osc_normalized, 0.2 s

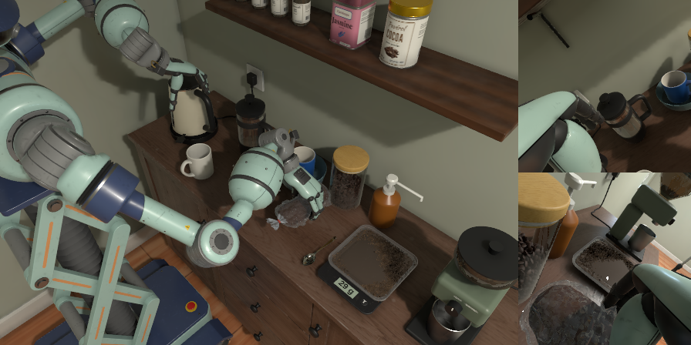R 540 -439 91, 2 0 -100, 9 -100 0, 49, tips 15 4 124, 21 67 127, 5 70 127, -12 79 122. L 449 -66 315, 0 0 -100, -100 0 0, 96, tips 15 12 123, 21 -106 124, 4 -106 125, -13 -107 122. Camera -34 -908 950, 46 54 -70, 73 -68 -4

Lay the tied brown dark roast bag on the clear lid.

[-0.004, 0.001, 0.005, 0.000, 0.000, 0.000, 0.27, -0.002, -0.007, 0.001, 0.000, 0.000, 0.000, 0.000, 0.000, 0.000, 0.000, 0.000, 0.000, 0.000, 0.000, 0.000, 0.000, 0.000, 0.000, -1.00, 0.000, 0.000, 0.000, 0.000, 0.000, 0.000, 0.000, 0.000, 0.000, 0.000, 0.000, 0.000]
